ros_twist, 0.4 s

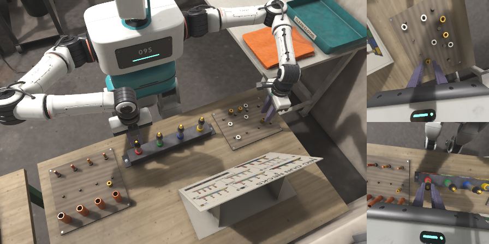R 369 -123 122, 0 0 -100, 0 100 0, 19. L 408 433 62, 0 0 -100, -98 20 0, 32. Base. Camera 831 -149 991, -47 22 -85, 37 93 3

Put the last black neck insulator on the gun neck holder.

right_twist: {linear: {x: 0.002, y: 0.000, z: -0.032}, angular: {x: 0.00, y: 0.00, z: 0.00}}
right_gripper: {position: 0.000}
left_twist: {linear: {x: 0.000, y: 0.000, z: 0.000}, angular: {x: 0.00, y: 0.00, z: 0.00}}
left_gripper: {position: 0.032}
cmd_vel: {linear: {x: 0.000, y: 0.000}, angular: {z: 0.000}}
